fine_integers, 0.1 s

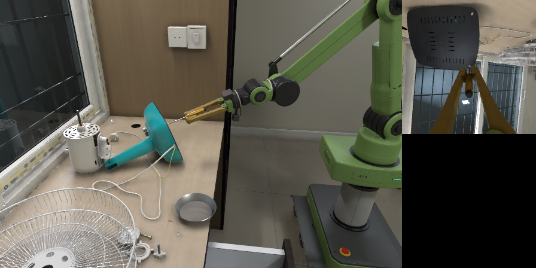R 342 -809 193, 30 -90 -31, 88 39 -28, 10. Camera 1252 -644 606, -88 -12 -46, -13 99 0
34181,-80900,19335,9261,18053,-10288,952

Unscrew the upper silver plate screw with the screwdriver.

34378,-80756,19300,12378,15254,-7605,7
